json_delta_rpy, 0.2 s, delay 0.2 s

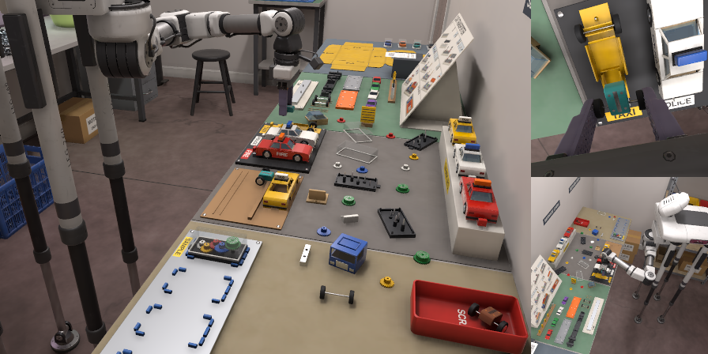R 604 185 882, -1 0 -100, -26 -97 0, 51. Base. Camera 560 -1042 1322, -1 88 -47, 100 1 1

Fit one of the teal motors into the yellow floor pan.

{"arm": {"position": {"x": -0.4, "y": 0.3, "z": -4.9}, "grip": 0.37}}
